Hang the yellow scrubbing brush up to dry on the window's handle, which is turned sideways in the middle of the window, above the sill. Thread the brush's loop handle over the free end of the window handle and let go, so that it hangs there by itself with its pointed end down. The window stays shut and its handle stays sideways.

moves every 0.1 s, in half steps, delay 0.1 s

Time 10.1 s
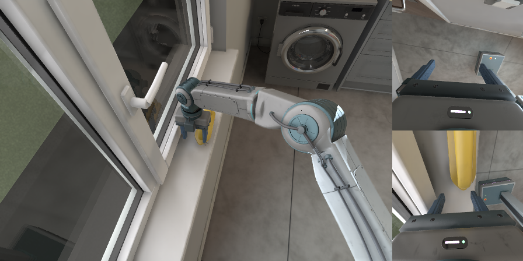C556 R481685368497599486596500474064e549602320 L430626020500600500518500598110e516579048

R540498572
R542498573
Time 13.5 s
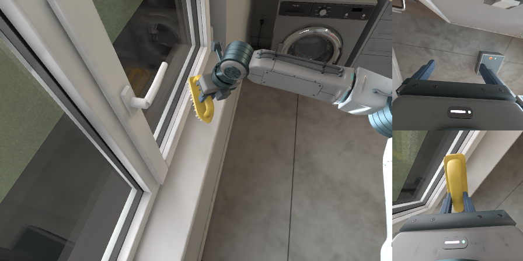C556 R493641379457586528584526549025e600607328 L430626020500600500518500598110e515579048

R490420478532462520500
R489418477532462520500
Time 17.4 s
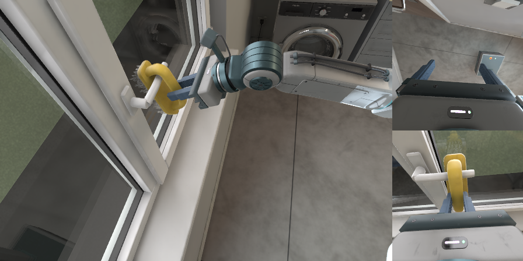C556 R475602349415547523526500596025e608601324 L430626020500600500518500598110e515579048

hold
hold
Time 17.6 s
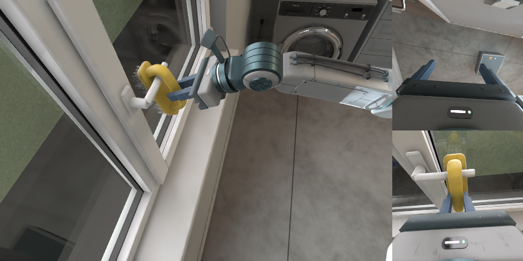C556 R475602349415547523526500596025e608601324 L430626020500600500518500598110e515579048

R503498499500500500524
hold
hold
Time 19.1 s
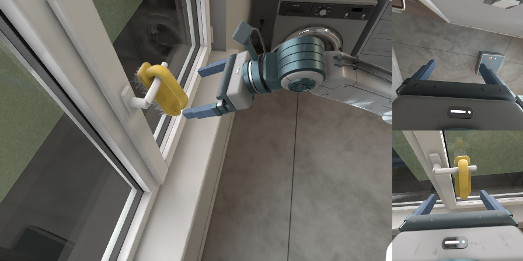C556 R492592335415547523526500596110e616612326 L430626020500600500518500598110e515579048

R540472435
R526482455
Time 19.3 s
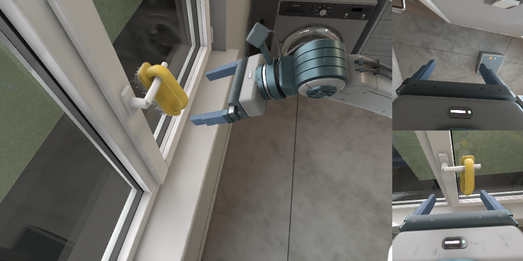C556 R495589330415547524526499596110e618611324 L430626019500600500518500598110e515579048

hold
R508496491
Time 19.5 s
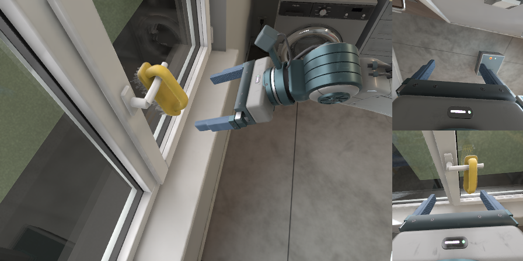C556 R496589328415547523526500596110e620609323 L430626019500600500518500598110e515579048

hold
hold
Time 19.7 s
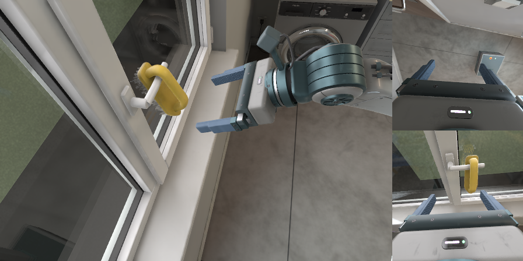C556 R496589328415548523526500596110e620609323 L430626020500600500518500598110e515579048

hold
hold
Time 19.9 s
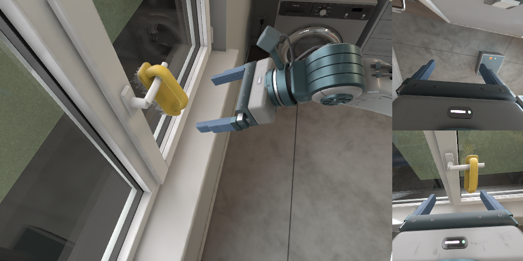C556 R496589328415548523526500596110e620609323 L430626020500600500518500598110e515579048

hold
hold
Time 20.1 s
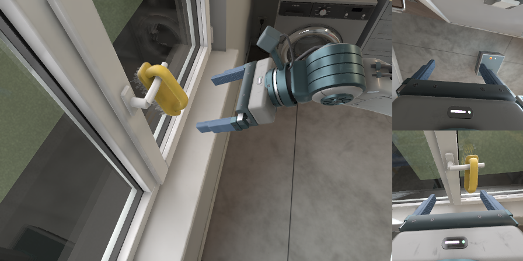C556 R496589328415548523526500596110e620609323 L430626020500600500518500598110e515579048

hold
hold
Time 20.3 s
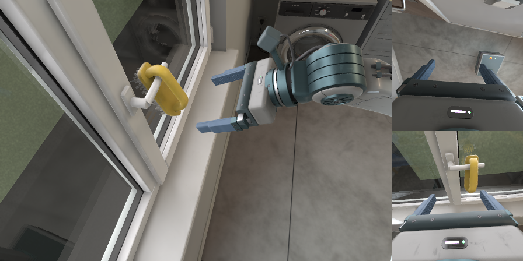C556 R496589328415548523526500596110e620609323 L430626020500600500518500598110e515579048

hold
hold
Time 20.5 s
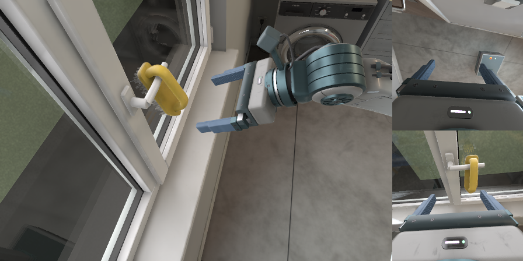C556 R496589328415548523526500596110e620609323 L430626020500600500518500598110e515579048

done
